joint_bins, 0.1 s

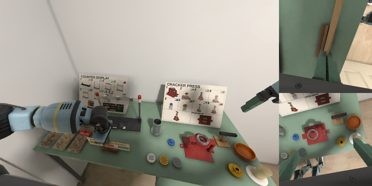R joints 94 66 -51 116 -93 108 -135, 431 -363 394, 30 -1 -95, 0 -100 1, 110. L joints 91 52 -101 116 -106 76 -23, 386 239 91, 0 1 -100, -100 0 0, 2. Torso joints 496. Base. Camera 128 15 636, 80 13 -59, 17 -99 0

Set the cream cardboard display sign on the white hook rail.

128 128 128 128 128 128 128 255 134 128 133 127 137 135 126 0 128 128 128 128
